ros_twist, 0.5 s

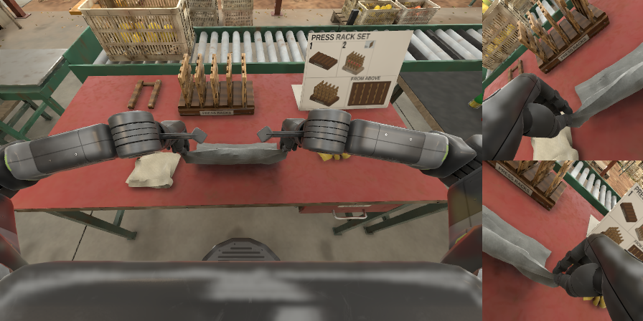R 384 -129 972, 1 0 -100, 100 2 1, 0, tips 16 45 124, 22 54 127, 2 47 125, -12 47 122, -27 49 109. L 376 168 972, 0 0 -100, -100 -2 0, 0, tips 16 -42 124, 22 -54 126, 4 -48 124, -13 -47 122, -27 -49 109. Base. Head 0 57. Camera 67 0 1415, 53 0 -85, 0 -100 0

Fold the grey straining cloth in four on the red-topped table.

right_twist: {linear: {x: -0.022, y: -0.001, z: -0.017}, angular: {x: 0.01, y: -0.01, z: 0.00}}
right_gripper: {position: 0.000}
right_thumb: {thumb_x: 0.000, thumb_y: 0.000, thumb_z: 0.000}
right_index: {index_x: 0.000, index_y: 0.000, index_z: 0.000}
right_middle: {middle_x: 0.000, middle_y: 0.000, middle_z: 0.000}
right_ring: {ring_x: 0.000, ring_y: 0.000, ring_z: 0.000}
right_little: {little_x: 0.000, little_y: 0.000, little_z: 0.000}
left_twist: {linear: {x: -0.022, y: 0.000, z: -0.017}, angular: {x: 0.00, y: 0.00, z: 0.00}}
left_gripper: {position: 0.000}
left_thumb: {thumb_x: 0.000, thumb_y: 0.000, thumb_z: 0.000}
left_index: {index_x: 0.000, index_y: 0.000, index_z: 0.000}
left_middle: {middle_x: 0.000, middle_y: 0.000, middle_z: 0.000}
left_ring: {ring_x: 0.000, ring_y: 0.000, ring_z: 0.000}
left_little: {little_x: 0.000, little_y: 0.000, little_z: 0.000}
cmd_vel: {linear: {x: 0.000, y: 0.000}, angular: {z: 0.000}}
head: {pan: 0.00, tilt: 0.00}
